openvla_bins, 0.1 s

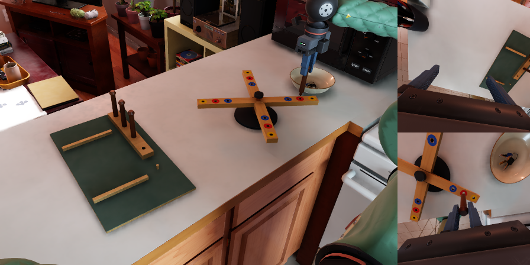R 346 -201 1161, -1 78 63, 73 -42 54, 20. L -527 -52 708, -2 78 62, 73 -41 55, 110. Camera 1655, 2 -78 -62

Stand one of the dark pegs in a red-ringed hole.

128 130 130 128 128 128 24 128 128 128 128 128 128 255
